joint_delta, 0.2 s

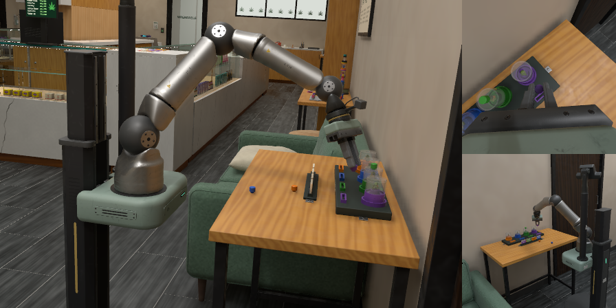R joints 129 -38 127 93 14 40 -143, 653 77 138, 41 -28 -87, -57 -82 0, 17. Torso joints 439. Base. Camera 588 -1315 488, -20 95 -25, 97 22 6

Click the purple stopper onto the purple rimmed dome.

R561454525384520556491491 B500500500
